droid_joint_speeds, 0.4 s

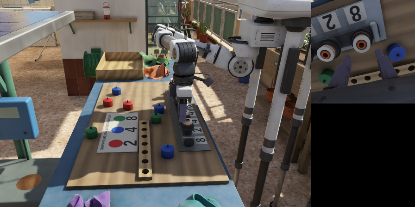R joints 14 106 -80 119 -71 90 -75, 510 304 121, 0 0 -100, -2 100 0, 46. Torso joints 583. Base. Camera 576 1125 548, 3 -91 -42, -100 -3 0

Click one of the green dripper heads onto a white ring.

[0.07, -0.10, -0.12, -0.51, -0.15, 0.08, -0.59, 0.48, 0.000, 0.000, 0.000, 0.000]
